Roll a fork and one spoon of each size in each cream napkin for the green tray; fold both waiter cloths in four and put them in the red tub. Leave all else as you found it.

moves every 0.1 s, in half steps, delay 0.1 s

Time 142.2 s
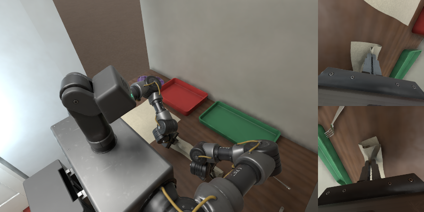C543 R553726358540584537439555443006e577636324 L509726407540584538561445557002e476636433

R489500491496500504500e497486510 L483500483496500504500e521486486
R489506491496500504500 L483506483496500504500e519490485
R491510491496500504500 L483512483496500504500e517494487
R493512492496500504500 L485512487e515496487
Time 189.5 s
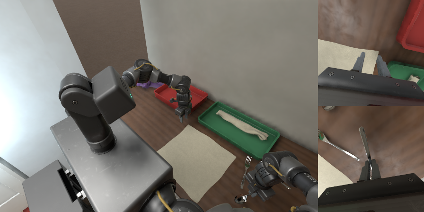C543 R590719324500600500531500405007e599618273 L524713438502600502573497568035e468616443

R446500582500540500500
R444500582500540500500
R446500580500538500500e479508588
R446500582500538500500
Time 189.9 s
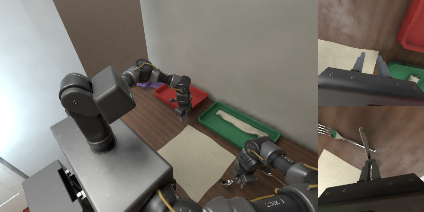C543 R580719339500600500505500400007e596622288 L524713438502600502573497568035e468616443

R446502582500538500500
R444502584500540500500
R446502582500540500500
R446500580500538500500
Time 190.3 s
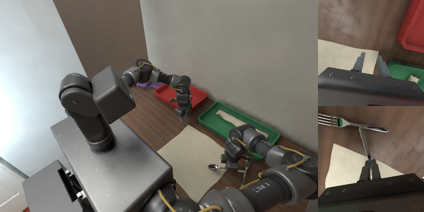C543 R570719355500600500480500402007e591624305 L524713438502600502573497568035e468616443

R446500582500538500500
R446500582500538500500e448510580
R444502582502540500500e444498582
R444500584502540500500e440492581
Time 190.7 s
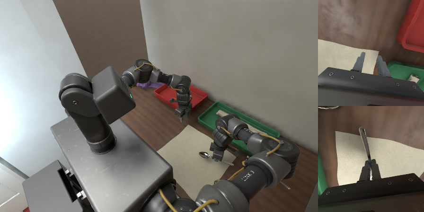C543 R560720370500600500456500410007e582627320 L524713438502600502573497568035e468616443

R446500582502538500500e436500579
R451502574500534500500e437508567
R457506565500530500500
R469512546500522500500
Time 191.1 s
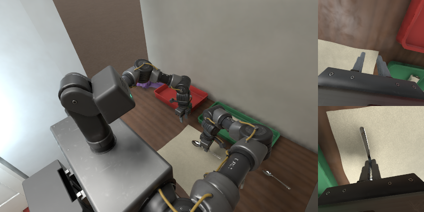C543 R551720384500600500437500422007e570627334 L524713438502600502573497568035e468616443

R480516530502514500500
R491520513
R494522506
R498524502500500500500
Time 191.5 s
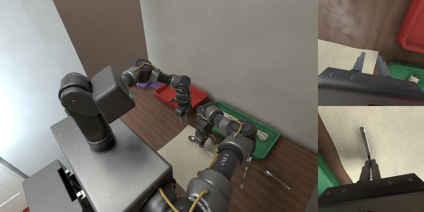C543 R545723393500600500427500431007e563630340 L524713438502600502573497568035e468616443

R498524502
R498524502
R496524502
R496520502
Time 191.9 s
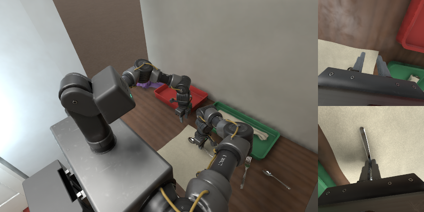C543 R545727393500600500427500431007e561633341 L524713438502600502573497568035e468616443

R498514500
R500506500
hold
hold
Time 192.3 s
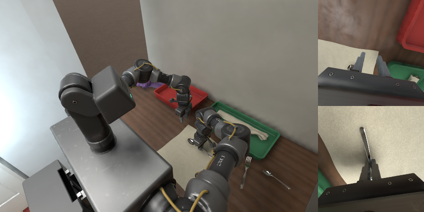C543 R544730393500600500427500431007e560635341 L524713438502600502573497568035e468616443

R500500500500500500504
hold
R500500500500500500514
hold
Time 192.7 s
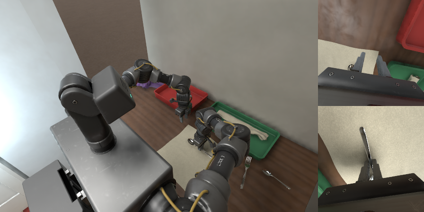C543 R545731394500600500427500431011e560635341 L524713438502600502573497568035e468616443

R500498500500500500505
hold
hold
R500498500
R500496500
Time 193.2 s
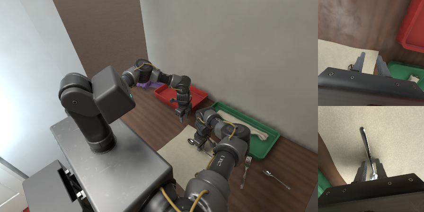C543 R545730394500600500427500431026e560635341 L524713438502600502573497568035e468616443

hold
hold
hold
R500492500
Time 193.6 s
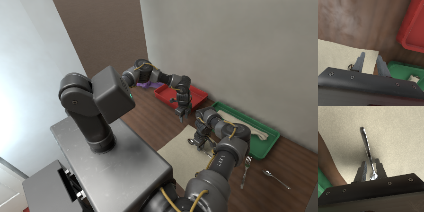C543 R545730394500600500427500431026e560634341 L524713438502600502573497568035e468616443

R500484500
R500470498
R500460498
R504454496500504500500
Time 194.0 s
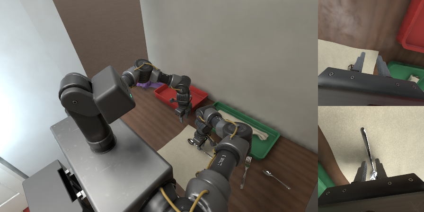C543 R545726393500600500427500431026e561633341 L524713438502600502573497568035e468616443

R509458491500508500500
R523466482500514500500
R534478471500522500500e536474475
R547490462500532500500e542474469
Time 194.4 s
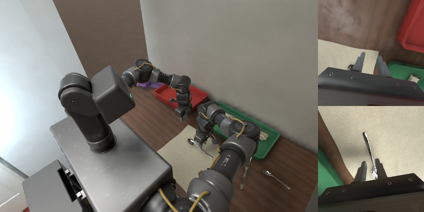C543 R547719391500600500423500436026e565628339 L524713438502600502573497568035e468616443

R553496456500538500503
R557500454500540500500
R559500453500540500500
R559500453500540500500
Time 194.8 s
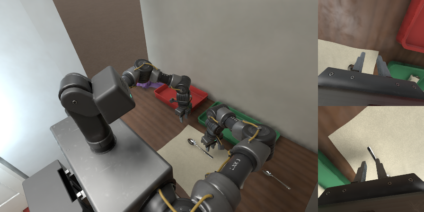C543 R557718383501600501410501456029e573625332 L524713438502600502573497568035e468616443

R559498453500540500500
R557500452498540500500
R557500452498540502500e534490451
R557500454500542502500e533482455
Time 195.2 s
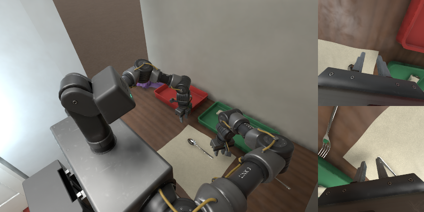C543 R568718375501600500402501481029e581626322 L524713438502600502573497568035e468616443

R559498453500542500500e532484449
R559500453500540500500e530494448
R557500454500540500500
R559500453500540500500
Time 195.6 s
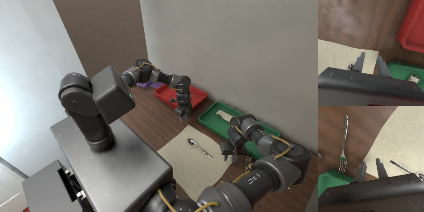C543 R579718366500600500400500508029e587624313 L524713438502600502573497568035e468616443

R557500454500540500500
R557500456500538500500
R553502458500538500500
R543506465500534498500
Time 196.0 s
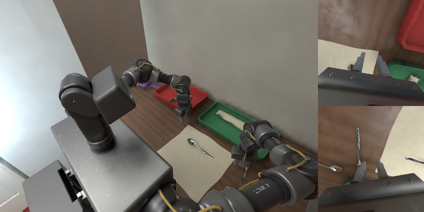C543 R590718357500600500406500533029e591625303 L524713438502600502573497568035e468616443

R534514473500528498500
R521520484500520500500
R511524491500514500500
R506520498500508500500
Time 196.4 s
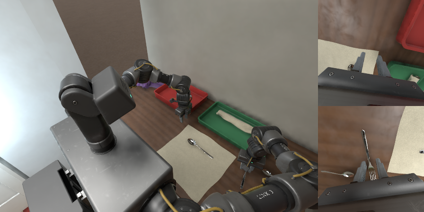C543 R595721353500600500413500549029e593627298 L524713438502600502573497568035e468616443

R502516500500504500500
R502508500500502500500
hold
hold
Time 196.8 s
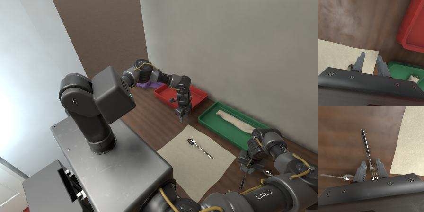C543 R596724353500600500414500551029e593629298 L524713438502600502573497568035e468616443

hold
R500504500
R500510500
R500518500500502500500
R502520500
R502522500
